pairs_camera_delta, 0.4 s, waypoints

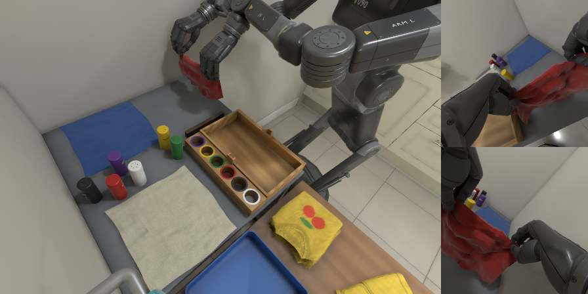R -138 -346 822, -38 75 53, -66 18 -73, 0, tips 15 49 120, 22 59 125, 4 57 124, -12 54 122, -28 56 109. L -34 -243 750, -10 60 79, 77 -45 45, 0, tips 17 -47 122, 17 -60 127, 4 -52 124, -13 -49 122, -27 -51 109. Base. Camera 608, 8 -62 -78

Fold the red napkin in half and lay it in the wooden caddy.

R: position x=+0 y=+0 z=+0 thumb thumb_x=+4 thumb_y=+19 thumb_z=-10 index index_x=-1 index_y=-17 index_z=-6 middle middle_x=+1 middle_y=-7 middle_z=-3 ring ring_x=+0 ring_y=+0 ring_z=+0 little little_x=+0 little_y=+1 little_z=+0 | L: rotation rx=-0.6 ry=-0.3 rz=-0.1 thumb thumb_x=+2 thumb_y=-25 thumb_z=-13 index index_x=+2 index_y=+23 index_z=-9 middle middle_x=+0 middle_y=+6 middle_z=-3 ring ring_x=+0 ring_y=-1 ring_z=+0 little little_x=+0 little_y=-1 little_z=+0 | base forward=+0 left=-1 turn_left=+0.0
